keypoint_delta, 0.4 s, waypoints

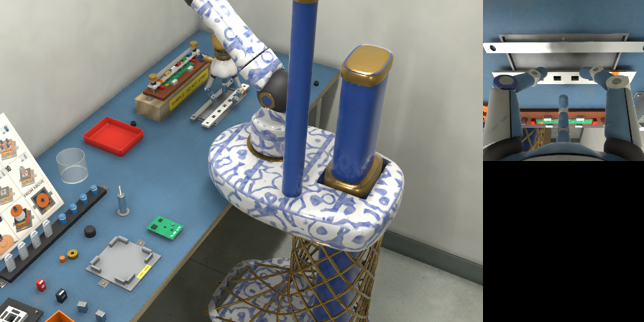R -54 1225 1797, 0 100 -1, 86 0 50, 58, tips 0 -37 146, 32 19 147, -32 18 146. Base. Camera 1275, 0 64 77, 100 0 0

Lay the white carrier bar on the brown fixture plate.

R499528501504500502495500498t500500500i500500500m500500500 B500500500
